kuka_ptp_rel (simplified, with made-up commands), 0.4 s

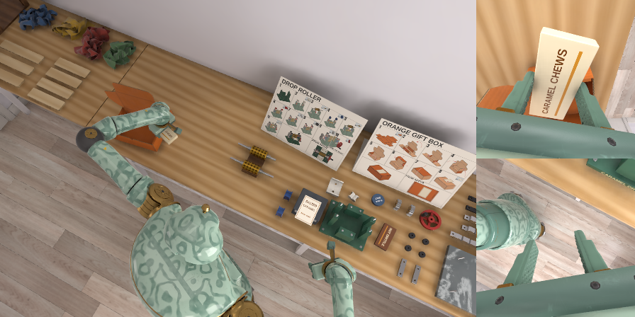R joints 78 74 -71 124 123 -94 13, 393 -273 179, 8 29 -95, 90 -43 -6, 51. L joints 46 112 -62 114 109 -81 -51, 268 590 145, -2 20 -98, -99 -12 0, 55. Torso joints 363. Base. Camera 82 -211 1527, 24 32 -92, 77 -63 -2

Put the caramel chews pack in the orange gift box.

L: PTP_REL {A1 1.47, A2 4.19, A3 -8.20, A4 -13.48, A5 5.29, A6 5.89, A7 -10.68}
L: GRIP(45.4)
